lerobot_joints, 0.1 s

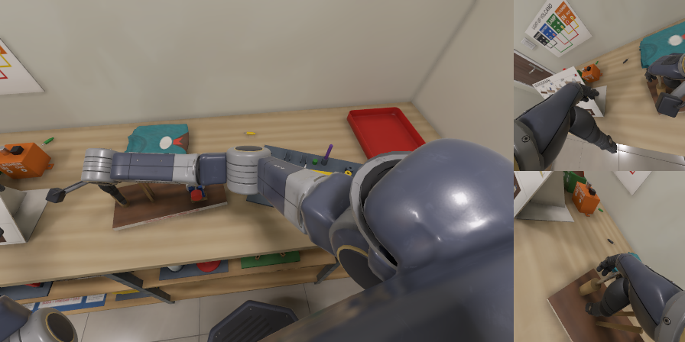R joints -7 62 -65 52 26 -62 52, 624 93 95, 0 5 -100, 99 13 0, 69, tips 15 5 124, 23 90 126, 6 87 125, -10 40 66, -22 39 60. L joints 11 47 -1 93 7 -104 -6, 572 266 259, 0 0 -100, -100 0 0, 96, tips 15 12 123, 21 -106 124, 4 -106 125, -13 -107 122, -28 -104 102. Torso joints 622. Base. Camera 95 -41 674, 49 -34 -80, -57 -82 0
{"right_j1.pos": -7.0, "right_j2.pos": 61.6, "right_j3.pos": -65.2, "right_j4.pos": 51.6, "right_j5.pos": 26.1, "right_j6.pos": -62.3, "right_j7.pos": 52.5, "right_grip.pos": 71, "right_thumb_x.pos": 15.0, "right_thumb_y.pos": 5.0, "right_thumb_z.pos": 124.4, "right_index_x.pos": 23.5, "right_index_y.pos": 89.9, "right_index_z.pos": 125.8, "right_middle_x.pos": 6.1, "right_middle_y.pos": 87.1, "right_middle_z.pos": 125.4, "right_ring_x.pos": -10.1, "right_ring_y.pos": 40.3, "right_ring_z.pos": 66.4, "right_little_x.pos": -21.5, "right_little_y.pos": 38.7, "right_little_z.pos": 59.7, "left_j1.pos": 11.4, "left_j2.pos": 47.1, "left_j3.pos": -1.3, "left_j4.pos": 93.5, "left_j5.pos": 7.3, "left_j6.pos": -103.8, "left_j7.pos": -6.2, "left_grip.pos": 100, "left_thumb_x.pos": 15.0, "left_thumb_y.pos": 12.0, "left_thumb_z.pos": 123.1, "left_index_x.pos": 21.1, "left_index_y.pos": -105.7, "left_index_z.pos": 124.2, "left_middle_x.pos": 4.0, "left_middle_y.pos": -106.2, "left_middle_z.pos": 125.3, "left_ring_x.pos": -12.6, "left_ring_y.pos": -106.9, "left_ring_z.pos": 121.5, "left_little_x.pos": -28.2, "left_little_y.pos": -104.4, "left_little_z.pos": 102.2, "t1.pos": 621.6, "forward.pos": 0.0, "left.pos": 0.0, "turn_left.pos": 0.0}

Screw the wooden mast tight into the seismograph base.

{"right_j1.pos": -4.5, "right_j2.pos": 62.2, "right_j3.pos": -66.4, "right_j4.pos": 51.5, "right_j5.pos": 34.6, "right_j6.pos": -56.6, "right_j7.pos": 36.9, "right_grip.pos": 48, "right_thumb_x.pos": 15.0, "right_thumb_y.pos": 18.0, "right_thumb_z.pos": 124.4, "right_index_x.pos": 23.5, "right_index_y.pos": 79.9, "right_index_z.pos": 125.8, "right_middle_x.pos": 6.1, "right_middle_y.pos": 75.1, "right_middle_z.pos": 125.4, "right_ring_x.pos": -10.2, "right_ring_y.pos": 40.7, "right_ring_z.pos": 65.5, "right_little_x.pos": -21.0, "right_little_y.pos": 39.4, "right_little_z.pos": 59.0, "left_j1.pos": 11.4, "left_j2.pos": 47.1, "left_j3.pos": -1.3, "left_j4.pos": 93.5, "left_j5.pos": 7.3, "left_j6.pos": -103.8, "left_j7.pos": -6.2, "left_grip.pos": 100, "left_thumb_x.pos": 15.0, "left_thumb_y.pos": 12.0, "left_thumb_z.pos": 123.1, "left_index_x.pos": 21.1, "left_index_y.pos": -105.7, "left_index_z.pos": 124.2, "left_middle_x.pos": 4.0, "left_middle_y.pos": -106.2, "left_middle_z.pos": 125.3, "left_ring_x.pos": -12.6, "left_ring_y.pos": -106.9, "left_ring_z.pos": 121.5, "left_little_x.pos": -28.2, "left_little_y.pos": -104.4, "left_little_z.pos": 102.2, "t1.pos": 621.7, "forward.pos": 0.0, "left.pos": 0.0, "turn_left.pos": 0.0}
